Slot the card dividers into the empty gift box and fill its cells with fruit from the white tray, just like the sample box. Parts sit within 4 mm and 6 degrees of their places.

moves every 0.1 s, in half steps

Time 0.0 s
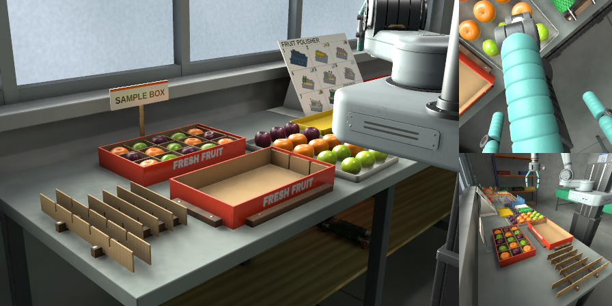C519 R596544594500600501571499570128e586449540

hold
R500504500
R500514500e500514500
R500526500e500530500
R500538500e500540500
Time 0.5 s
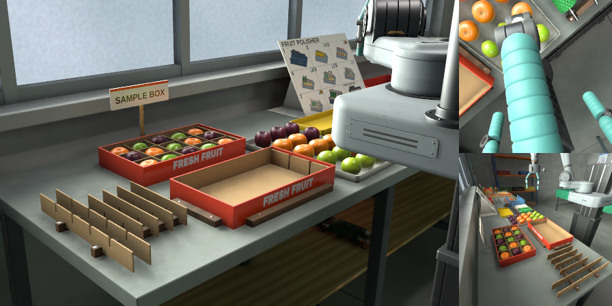C519 R596547594500600500571499570128e586452540

R500548500e500542502
R500552500e500542504
R500546500e500542502
R500542500e500542500
R500540500e500542498
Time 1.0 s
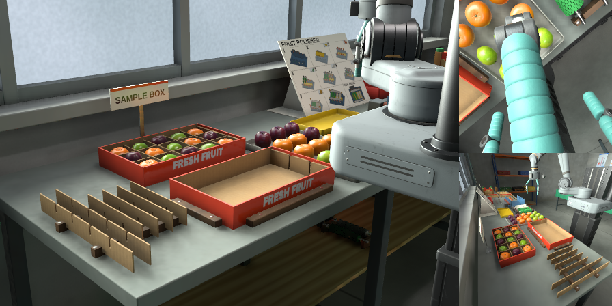C519 R596561594500600501571499570128e586463540

R500542500e500542500
R500544500e500542500
R500540500e500542500
R500540500e500542500
R500542500e500542500
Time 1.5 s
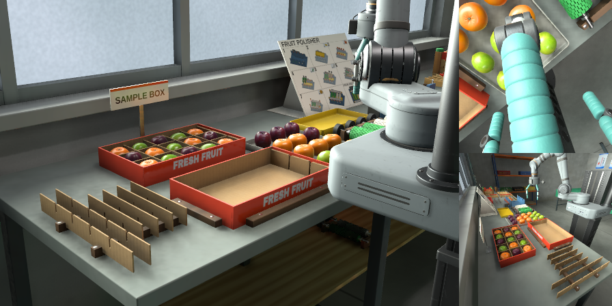C519 R596573594500600501571499570128e586475540

R500540500e500542500
R500538500e500540498
R500530500e500540496
R500520500e500530496
hold
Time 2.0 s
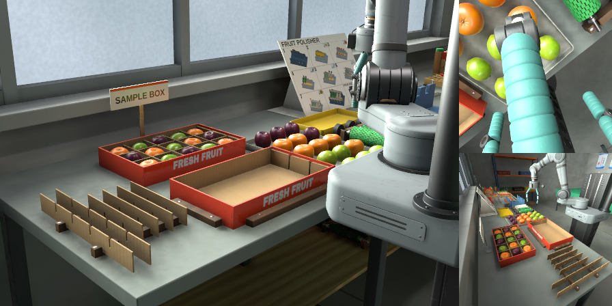C519 R596580594500600501571499570128e586485540

hold
hold
hold
R500500500
R494500495500500500460
R474502480500500500460
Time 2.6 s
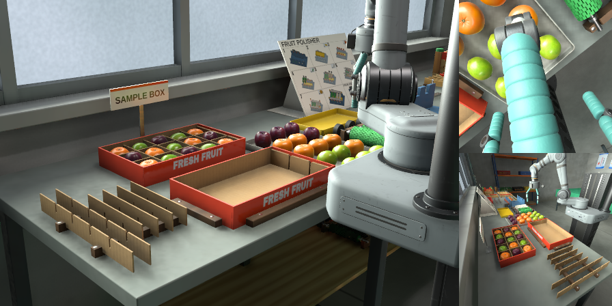C519 R595581594500600501571499570126e586485539

R451504466500500500460
R434504453500500500460
R421504444500500500460
R415506439500500500460
R413506437498500500460
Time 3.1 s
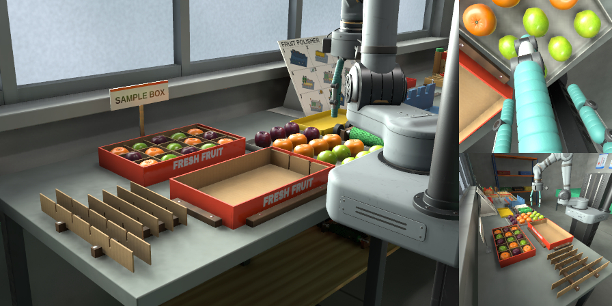C519 R575582580500600501571499570084e576483527

R413506437498500500460
R413506439498500500460
R413506439498500500460
R413506437498500500466
R413506437
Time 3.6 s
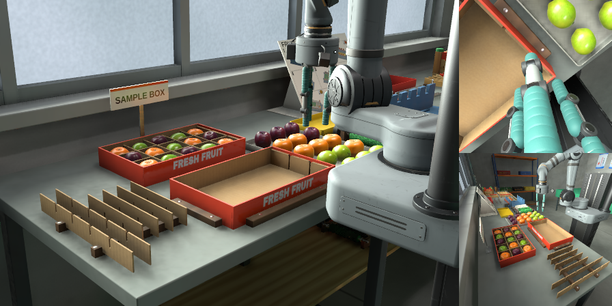C519 R551583563501600501572499570039e567482513

R413506437
R413506439
R413506439
R413506439
R413504439
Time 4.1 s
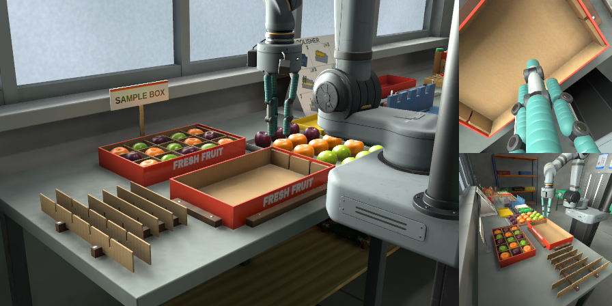C519 R527585546501600500572499570028e558482505

R411504439
R413506439
R413506439
R413506439
R413506439
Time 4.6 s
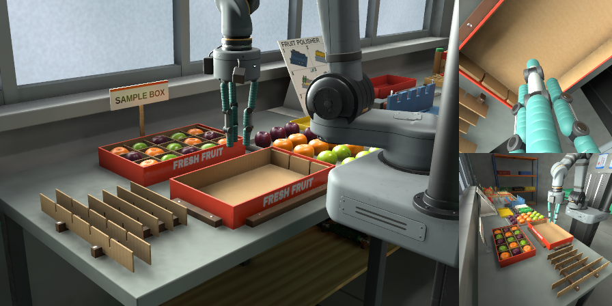C519 R503586530501600500572499570028e546483501

R413506439
R413504439
R413504439
R411506439
R411506439
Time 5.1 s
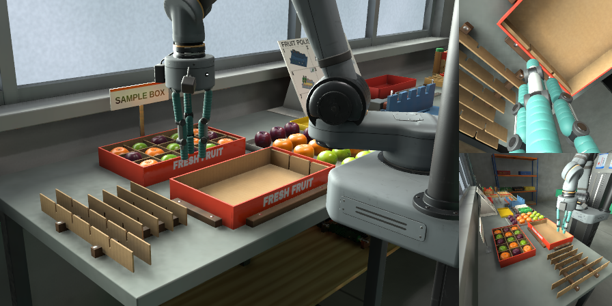C519 R479588513501600500572499570028e529486496

R413506439
R413506439
R411506439
R411506439
R411506441
